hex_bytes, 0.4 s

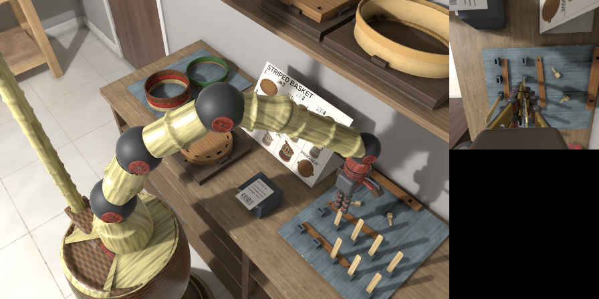R 339 1068 655, 0 100 0, 77 0 63, 4. Base. Camera 1223, -2 77 64, 100 3 0

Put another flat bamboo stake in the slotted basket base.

8A47EE5357FE8017E4FFF800800800
